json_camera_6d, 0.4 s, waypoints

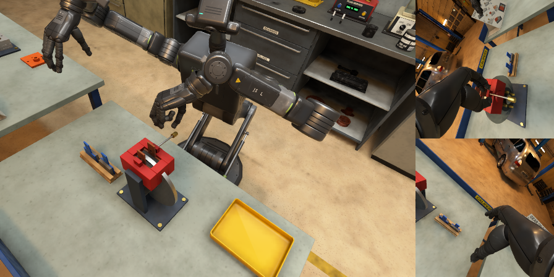R -415 -242 741, -10 66 75, -48 62 -62, 96, tips 15 -12 123, 21 106 124, 4 106 125, -13 107 122, -28 104 102. L -116 -44 695, -20 78 60, 98 10 19, 20, tips 15 -29 124, 23 -63 126, 6 -63 125, -10 -40 66, -21 -39 59. Base. Camera 828, 10 -66 -74
{"right": {"position": [-0.415, -0.242, 0.741], "rotation": [0.869, 0.424, -0.255, -0.484, 0.622, -0.615], "gripper": 0.096, "thumb": [0.015, -0.012, 0.123], "index": [0.021, 0.106, 0.124], "middle": [0.004, 0.106, 0.125], "ring": [-0.013, 0.107, 0.122], "little": [-0.028, 0.104, 0.102]}, "left": {"position": [-0.116, -0.044, 0.695], "rotation": [-0.086, -0.621, 0.779, 0.976, 0.104, 0.191], "gripper": 0.020, "thumb": [0.015, -0.029, 0.124], "index": [0.023, -0.063, 0.126], "middle": [0.006, -0.063, 0.125], "ring": [-0.010, -0.040, 0.066], "little": [-0.021, -0.039, 0.059]}, "base": [0.000, 0.000, 0.000]}

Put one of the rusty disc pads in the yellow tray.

{"right": {"position": [-0.415, -0.243, 0.741], "rotation": [0.869, 0.424, -0.255, -0.484, 0.621, -0.617], "gripper": 0.096, "thumb": [0.015, -0.012, 0.123], "index": [0.021, 0.106, 0.124], "middle": [0.004, 0.106, 0.125], "ring": [-0.013, 0.107, 0.122], "little": [-0.028, 0.104, 0.102]}, "left": {"position": [-0.130, -0.036, 0.676], "rotation": [-0.366, -0.645, 0.670, 0.918, -0.134, 0.372], "gripper": 0.007, "thumb": [0.016, -0.034, 0.123], "index": [0.023, -0.058, 0.125], "middle": [0.006, -0.059, 0.124], "ring": [-0.010, -0.040, 0.065], "little": [-0.021, -0.040, 0.059]}, "base": [0.000, 0.000, 0.000]}
